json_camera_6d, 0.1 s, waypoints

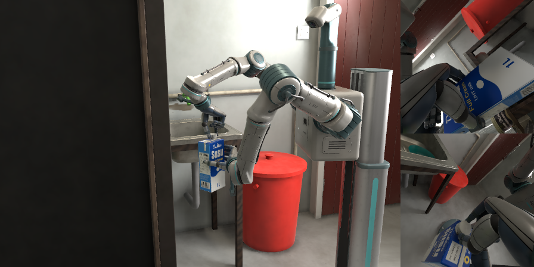R 49 3 1347, 5 98 21, 72 -18 67, 7, tips 15 28 121, 15 68 123, 7 32 77, -8 29 70, -16 30 60. L 61 98 1333, -75 -13 64, -66 19 -73, 85, tips 15 7 122, 22 -95 122, 5 -91 123, -12 -92 120, -28 -92 103. Camera 406, -3 -97 -23
{"right": {"position": [0.049, 0.003, 1.347], "rotation": [-0.691, -0.122, 0.713, 0.722, -0.180, 0.668], "gripper": 0.007, "thumb": [0.015, 0.028, 0.121], "index": [0.015, 0.068, 0.123], "middle": [0.007, 0.032, 0.077], "ring": [-0.008, 0.029, 0.070], "little": [-0.016, 0.030, 0.060]}, "left": {"position": [0.061, 0.098, 1.333], "rotation": [0.025, 0.972, 0.232, -0.657, 0.191, -0.729], "gripper": 0.085, "thumb": [0.015, 0.007, 0.122], "index": [0.022, -0.095, 0.122], "middle": [0.005, -0.091, 0.123], "ring": [-0.012, -0.092, 0.120], "little": [-0.028, -0.092, 0.103]}}

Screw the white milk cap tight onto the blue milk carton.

{"right": {"position": [0.049, 0.003, 1.346], "rotation": [-0.506, -0.157, 0.848, 0.861, -0.146, 0.487], "gripper": 0.000, "thumb": [0.021, 0.067, 0.100], "index": [0.024, 0.023, 0.102], "middle": [0.007, 0.032, 0.075], "ring": [-0.008, 0.028, 0.067], "little": [-0.016, 0.030, 0.060]}, "left": {"position": [0.061, 0.096, 1.333], "rotation": [0.017, 0.973, 0.231, -0.657, 0.185, -0.731], "gripper": 0.069, "thumb": [0.010, -0.041, 0.117], "index": [0.021, -0.078, 0.124], "middle": [0.005, -0.077, 0.122], "ring": [-0.011, -0.086, 0.120], "little": [-0.028, -0.091, 0.103]}}
